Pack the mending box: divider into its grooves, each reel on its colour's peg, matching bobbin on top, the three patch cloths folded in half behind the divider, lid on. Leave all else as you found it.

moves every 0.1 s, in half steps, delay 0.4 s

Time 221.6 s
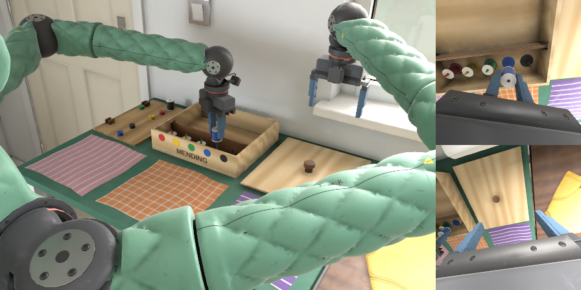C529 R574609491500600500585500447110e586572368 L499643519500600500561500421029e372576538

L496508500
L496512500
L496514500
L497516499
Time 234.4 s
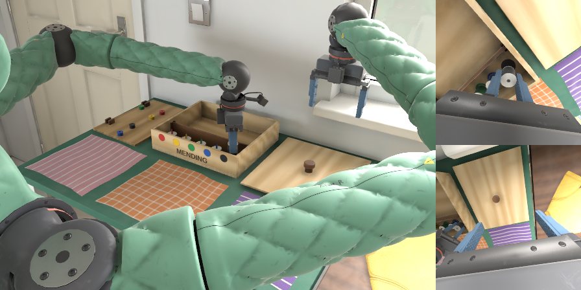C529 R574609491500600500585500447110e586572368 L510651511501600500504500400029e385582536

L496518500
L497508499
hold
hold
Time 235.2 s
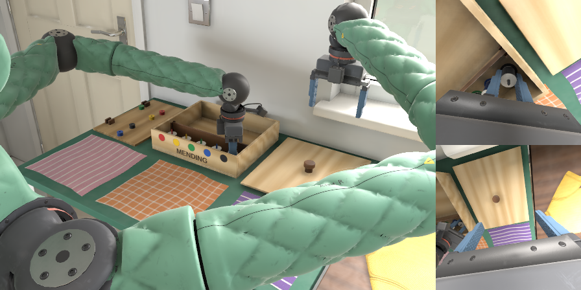C529 R574609491500600500585500447110e586572368 L510658512501600500504500400028e385586537

hold
hold
L497490499
L497478499
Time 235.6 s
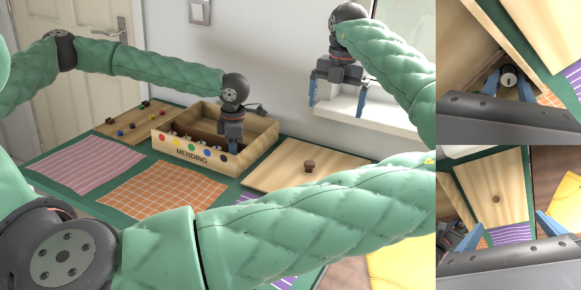C529 R574609491500600500585500447110e586572368 L510658511500600500504500400039e385586536

L497460499
L494448502e518476492
L486438508
L474438515500498500500
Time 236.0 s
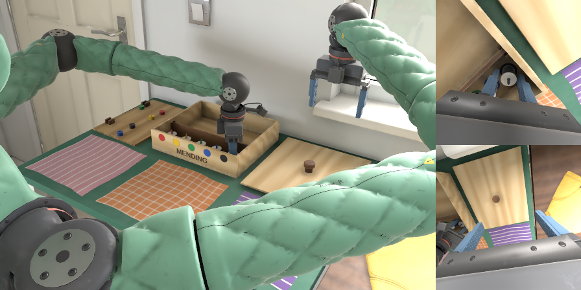C529 R574609491500600500585500447110e586572368 L510657511501600500504500400038e385585536

L451456529500496500500
L432478544500496500500e456496508
L419494551500496500500e443500509
L416498553500496500500e440502508
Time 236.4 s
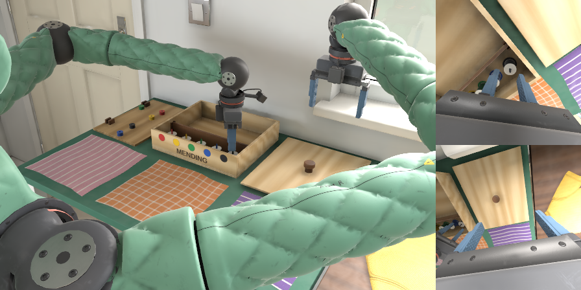C529 R574609491500600500585500447110e586572368 L509646513501600500504500400038e384580536

L418502552500496500500e442510507
L418500554500494500500e441510505
L418502554501494502500e442508502
L420500553501496502500e442508501
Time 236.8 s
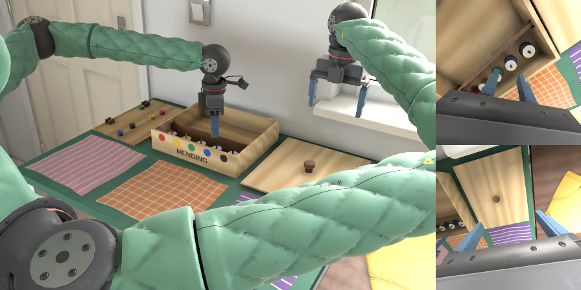C529 R573609491500600500585500447110e586572368 L495642522501600500507500400038e370577538

L419500551500496500500e441508499
L418500552500494500500e440506497
L418500552e448506496
L419500551501496502497e450510495
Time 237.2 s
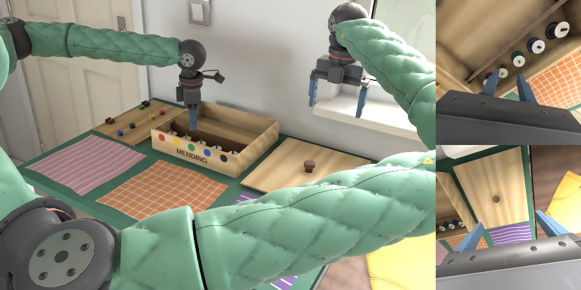C529 R574609491500600500585500447110e586572368 L479642533500600500511500401038e353578539

L419500551500494500497e451506492
L419500551500494500500
L420498553500496500500
L418498554500496500500
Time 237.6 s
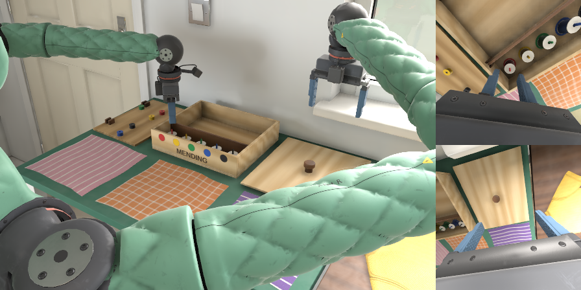C529 R573609491500600500585500447110e586572368 L462642544500600500514500401038e336580538

L419500551500496500500e456504488
L419502551501494502500e458502487
L425510549e463510489
L433522543500496500500e473512492
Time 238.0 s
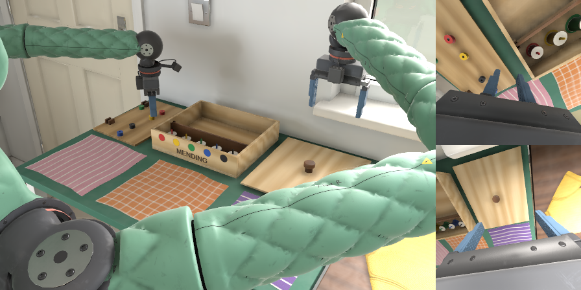C529 R574609491500600500585500447110e586573368 L446642555500600500518500402035e321582536

L453536528
L477544512
L491550504
L496548502
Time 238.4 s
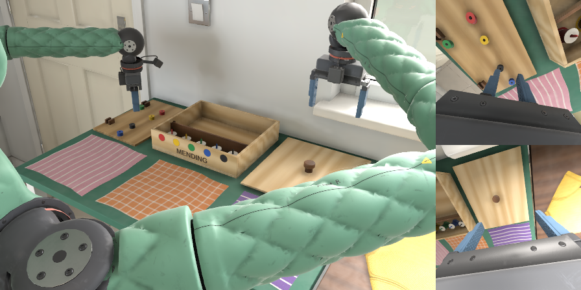C529 R574609491500600500585500447110e586573367 L430643566500600500521500402035e308583532

L497548499
L497546499
L497538499
L497524499
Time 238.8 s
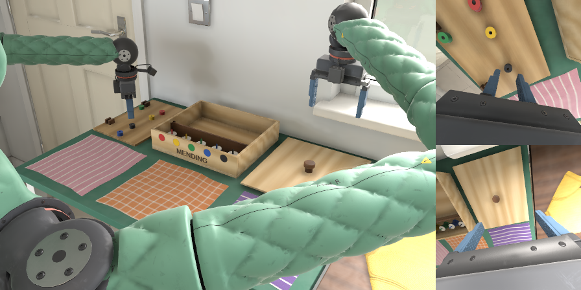C529 R574609491500600500585500447110e586573367 L426652569500600500522500402035e304587531

L497512499
hold
hold
L497500499500500500495
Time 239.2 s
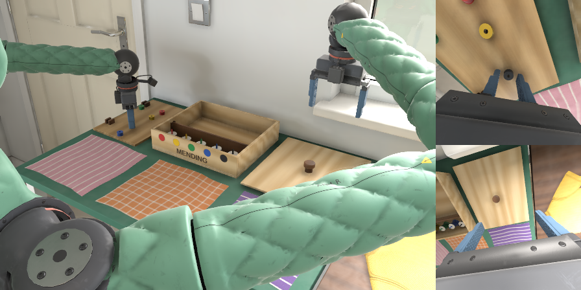C529 R574609491500600500585500447110e586573367 L426661569500600500522500402035e305591532

hold
L497500499500500500495
L498500501500500500495
hold
hold
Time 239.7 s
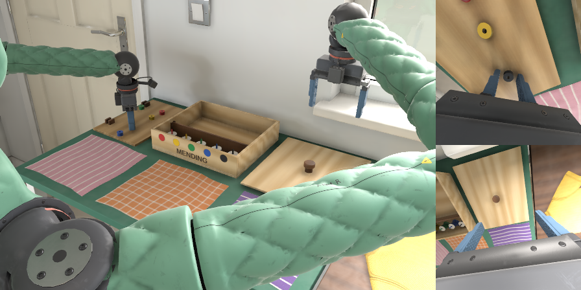C529 R574609491500600500585500447110e586573367 L426662569500600500522500402033e305591532

L497500499500500500495
L497500499500500500495
L497500499500500500495
L497500499500500500495
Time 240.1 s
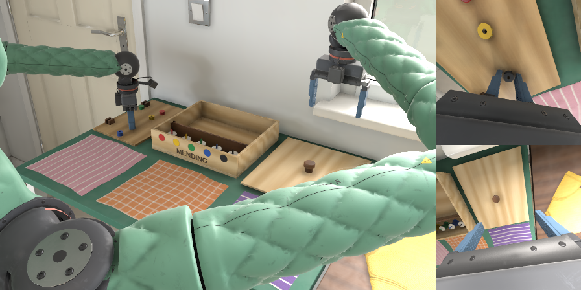C529 R574609491500600500585500447110e586573367 L426662569500600500522500402025e305591532

hold
L497500499500500500495
hold
L498500501500500500504
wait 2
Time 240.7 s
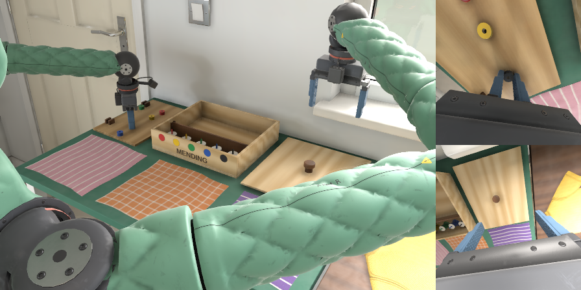C529 R574609491500600500585500447110e586573367 L426662569499600500522500402020e305591532

L497500499
hold
L497492499e518490506
L497480499
L497462499
L498448501
L497438499
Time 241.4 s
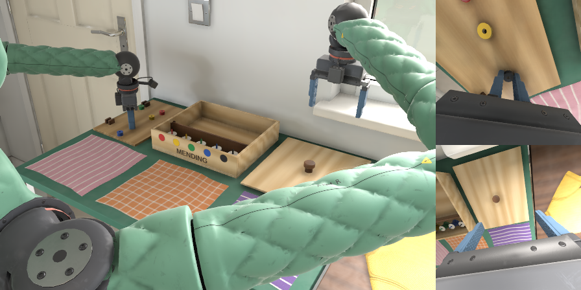C529 R574609491500600500585500447110e586573367 L426662569499600500522500402020e305591532

L499434498e517472504
L511434491
L526440480
L547464467
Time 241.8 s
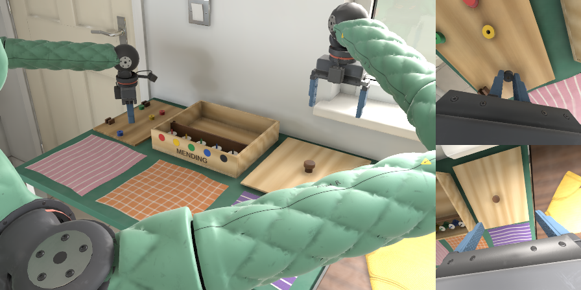C529 R574609491500600500585500447110e586573367 L426655569499600500522500402020e305588531

L566484455e568484522
L574498449e575488523
L577500446499500498500e577492522
L575502447e580492521
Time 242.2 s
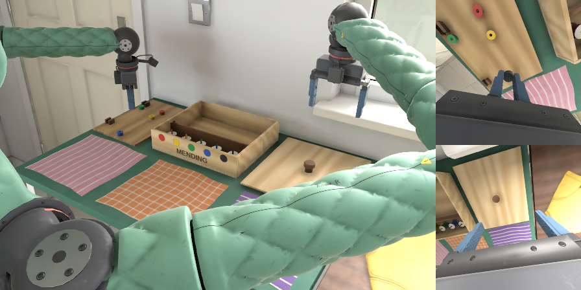C529 R574609491500600500585500447110e586573367 L429641567499600500522500402020e306583531

L573500448e584492519
L573498448e588492518
L573500448e587496516
L575500447e592494513
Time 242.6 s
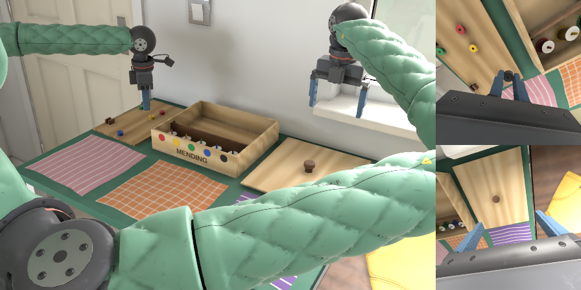C529 R574609491500600500585500447110e586573367 L444639557499600500522500402020e318581535

L576500449e593494511
L576498449e594494508
L574500449501498497500e596496505
L575500447e597498503
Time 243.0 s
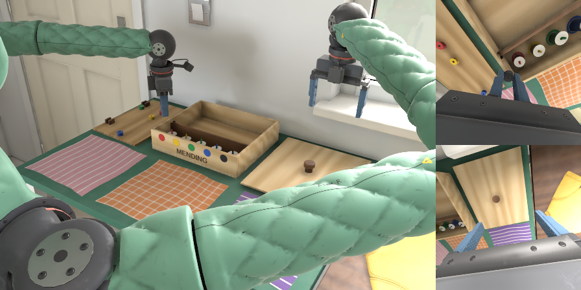C529 R574609491500600500585500447110e586572367 L460639546500600500522500402020e332579538

L573498448e600498499
L575500447e601498497
L575500447e604498493
L575500447e606500490
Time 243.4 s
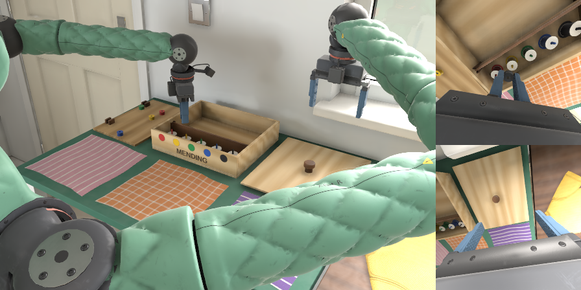C529 R574609491500600500585500447110e586572368 L476639535500600500522500403020e348577539

L573500448e601504488
L569498452e598504485
L563504454e591506484
L543518469
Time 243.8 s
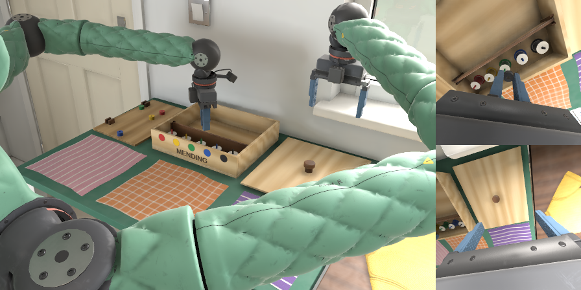C529 R574609491500600500585500447110e586572368 L493639524500600500523500403020e365576538

L520530485
L505532496
L497522499
L496510500
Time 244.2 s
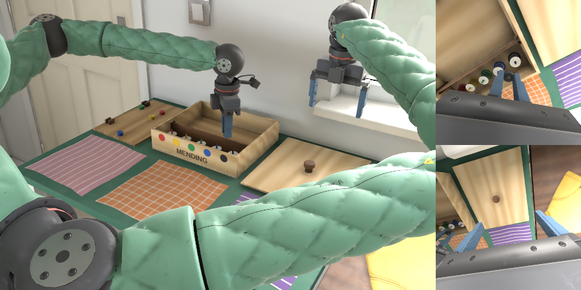C529 R574609491500600500585500447110e586572368 L508640513500600500523500403020e382575536

hold
hold
L498506501
L498510501
